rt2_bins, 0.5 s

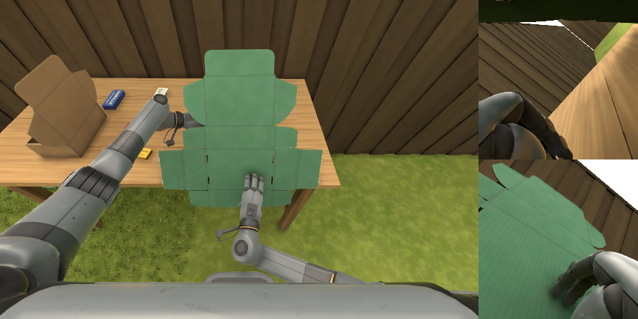R 453 -30 11, 83 -2 -55, 54 -21 82, 64, tips 16 7 124, 27 87 125, 6 87 125, -16 88 121. L 698 119 58, 32 -41 -85, -15 87 -47, 0, tips 16 -41 123, 24 -52 125, 6 -50 124, -13 -52 121. Base. Head 0 54. Camera 122 0 644, 58 0 -81, 0 -100 0

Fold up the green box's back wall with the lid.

0 130 127 130 128 164 127 85 128 128 128 128 128 128 128 128 128 128 128 128 119 107 135 127 123 101 255 128 128 128 128 128 128 128 128 128 128 128 128 128 128 128 128 128
